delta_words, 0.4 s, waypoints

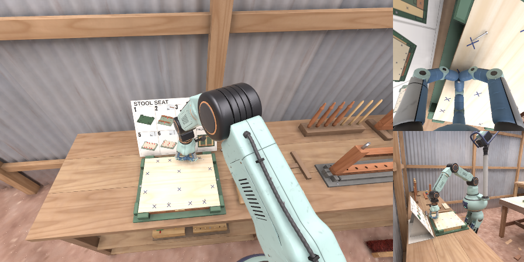R -48 737 476, 0 100 0, -9 0 -100, 2, tips 0 -9 131, 7 5 131, -7 6 131. Base. Head -5 48. Camera 1564, 0 74 67, 100 0 0

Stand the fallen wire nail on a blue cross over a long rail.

R near 1 tipaway 0 open 17t500492501i507505502m492504502
